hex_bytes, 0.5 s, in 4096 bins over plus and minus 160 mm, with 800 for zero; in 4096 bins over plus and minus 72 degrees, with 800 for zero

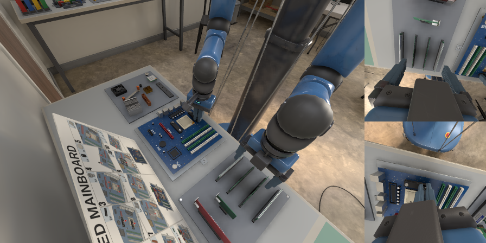R 80 517 434, 0 100 0, 89 0 -46, 8. L 211 429 179, 0 100 0, -62 0 78, 94. Base. Camera 556, 2 78 62, 100 -3 0

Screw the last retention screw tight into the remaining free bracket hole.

7FE8008047FE7FDDCDFFF800800800800800800000800800800
